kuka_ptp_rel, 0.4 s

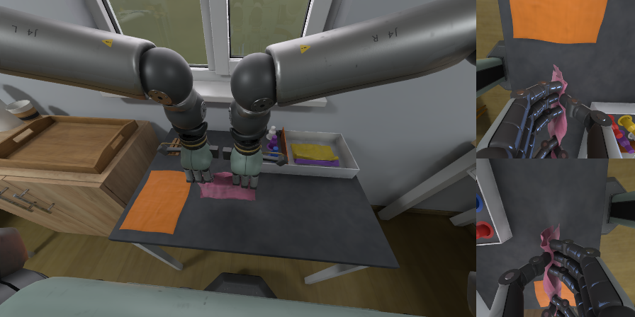R joints 124 11 -104 116 -69 25 17, 408 10 163, 3 0 -100, -100 3 -3, 0, tips 0 -15 143, 23 0 143, 0 2 147, -23 -7 143. L joints 129 33 -112 129 -70 23 2, 412 134 164, 3 1 -100, 100 -3 3, 0, tips 0 14 143, 23 1 142, 0 -2 147, -23 6 143. Torso joints 605. Base. Head 5 48. Camera 134 8 569, 66 6 -75, 9 -100 0

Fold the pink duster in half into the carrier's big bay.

R: PTP_REL {A1 3.87, A2 6.10, A3 -3.07, A4 1.23, A5 -0.36, A6 0.59, A7 -6.45}
R: SET_index({index_x 0.0, index_y -1.2, index_z 0.0})
L: PTP_REL {A1 1.08, A2 -7.51, A3 1.26, A4 -6.96, A5 1.09, A6 1.78, A7 1.58}
